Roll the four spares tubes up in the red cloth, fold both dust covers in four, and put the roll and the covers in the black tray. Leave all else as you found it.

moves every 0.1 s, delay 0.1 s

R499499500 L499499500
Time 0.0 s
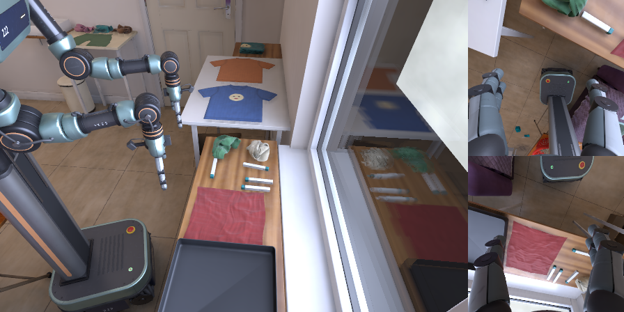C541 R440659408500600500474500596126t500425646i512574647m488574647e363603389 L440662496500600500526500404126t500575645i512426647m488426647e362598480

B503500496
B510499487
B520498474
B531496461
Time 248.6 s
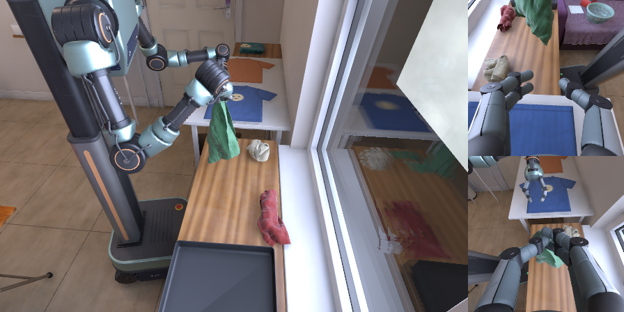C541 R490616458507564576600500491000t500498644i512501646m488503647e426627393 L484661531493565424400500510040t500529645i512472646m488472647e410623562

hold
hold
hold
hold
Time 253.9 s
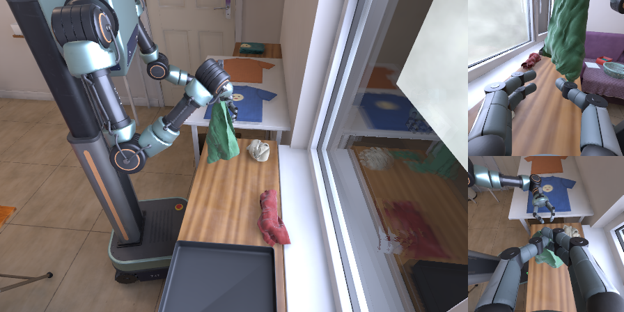C541 R490616458507564576600500491000t500499644i512501646m488503647e426627393 L494672505517517403401500483030t500524646i512477647m488477647e414627546

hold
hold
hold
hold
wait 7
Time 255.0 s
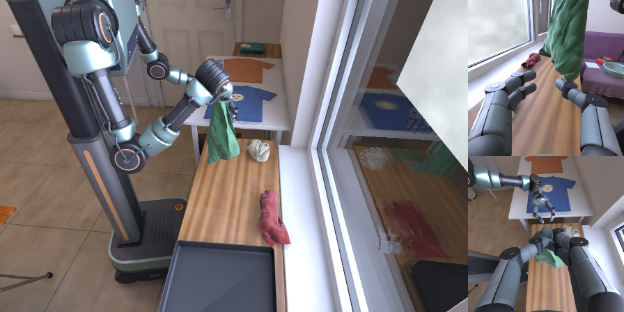C541 R490616458507564576600500491000t500499644i512501646m488503647e426627393 L494672505517517403401500483030t500524646i512477647m488477647e414627546

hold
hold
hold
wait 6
R499499499500498497500
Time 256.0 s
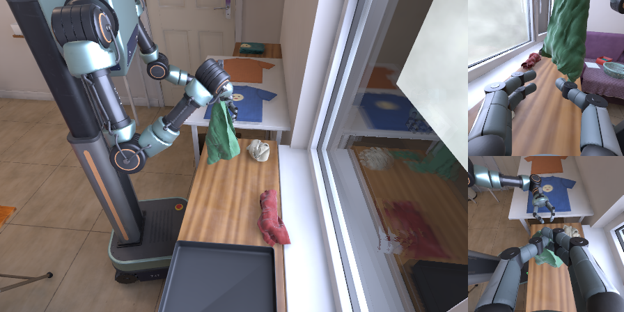C541 R490616458507564576600500491000t500499644i512501646m488503647e426627393 L494672505517517403401500483030t500524646i512477647m488477647e414627546

R499499499499495494500
R499499499499493492500
R499499500499491490500
R499499499499490489500
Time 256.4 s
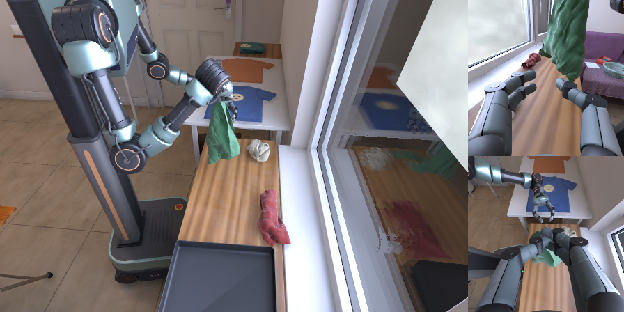C541 R490616457507564576600491499000t500498644i512500646m488503647e426627393 L494672505517517403401500483030t500524646i512477647m488477647e414627546

R499499499498490488500
R499499499498490488500
R499498499499490489500
R499499499499490489500
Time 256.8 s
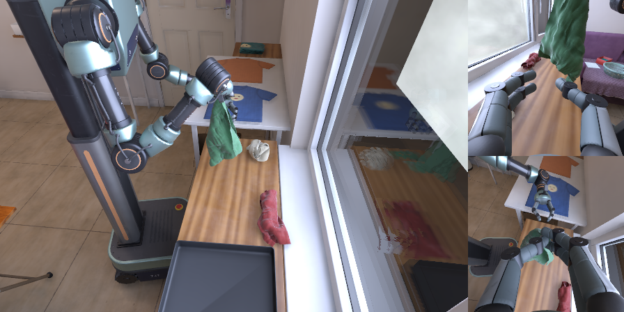C541 R490616457506565575596475514000t500499643i512500646m488503647e427627393 L494672505517517403401500483030t500524646i512477647m488477647e414627546

R499499499499489489500
R499499499498490489500
R499499499498490489500
R499498499499490488500
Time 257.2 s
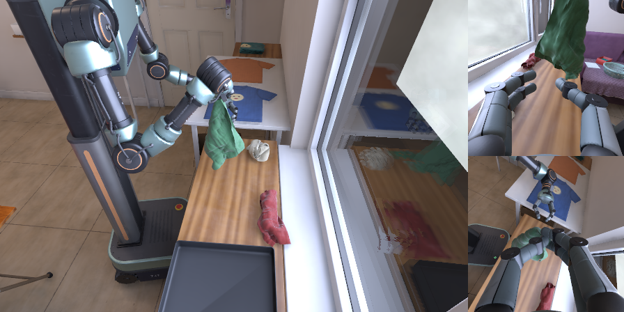C541 R490616457505567574585458531000t500499643i512500646m488504647e428627394 L494672505517517403401500483030t500524646i512477647m488477647e414627546

R499498499499490488500
R499499498499490489500
R499499499499490489500
R499499499498489489500
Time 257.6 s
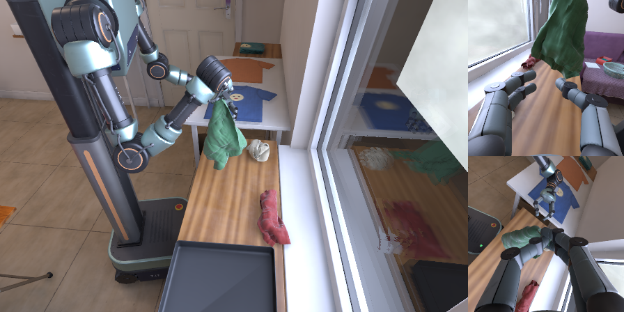C541 R490616456505567574572446544000t500499643i512500646m488504647e428627393 L494672505517517403401500483030t500524646i512477647m488477647e414627546

R499499499498490489500
R499499499499490488500
R499499499499490488500
R499499499499490489500
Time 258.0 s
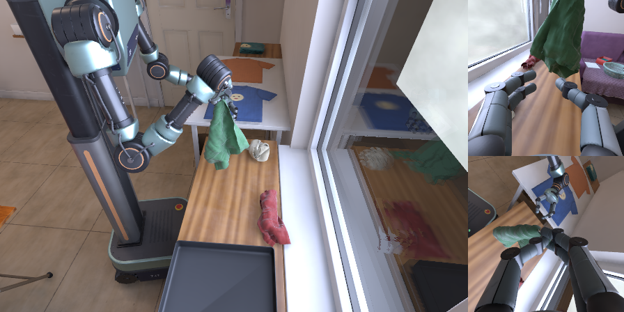C541 R490616456506568573556437554000t500499643i512500646m488504647e429627393 L494672505517517403401500483030t500524646i512477647m488477647e414627546

R499499499499490489500
R499499499498490489500
R499499499498490488500
R499498499499490489500
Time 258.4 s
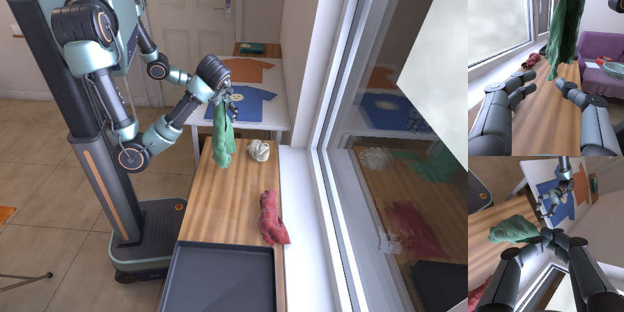C541 R490616456506569572534430564000t500499643i512500646m488504647e429627394 L494672505517517403401500483030t500524646i512477647m488477647e414627546

R498499498499490489500
R499499499499491491500
R499499499499494494500
R499499500499497497500
